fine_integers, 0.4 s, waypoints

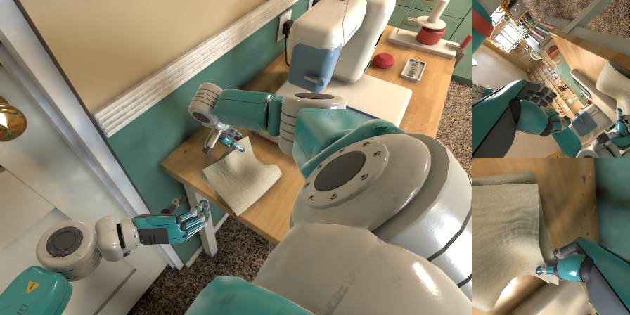R 292 -376 803, -67 -30 -68, 74 -20 -64, 0, tips 10 22 84, 16 32 82, 5 32 85, -9 31 81, -18 30 72. L 240 -169 899, 14 -96 -26, 99 14 0, 30, tips 10 -11 82, 14 -51 83, 3 -51 83, -8 -51 80, -18 -53 72. Head -55 52. Camera 82 -64 1253, 35 -50 -79, -82 -57 0
29206,-37612,80303,-19670,-18010,11006,0,1029,2183,8406,1574,3174,8249,518,3155,8456,-934,3099,8121,-1756,3036,7202,24046,-16895,89857,12810,14736,-9811,3025,987,-1072,8249,1378,-5085,8257,301,-5089,8272,-800,-5149,7991,-1774,-5297,7209,-9605,9077

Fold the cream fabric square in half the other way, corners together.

29396,-37804,79752,-19550,-18154,11202,0,1160,4675,7552,1213,2152,7804,316,2482,8081,-841,2880,8020,-1795,3108,7199,24046,-16895,89854,12809,14736,-9812,3056,985,-1081,8250,1346,-5088,8314,304,-5093,8269,-850,-5071,8055,-1769,-5310,7207,-9621,9052
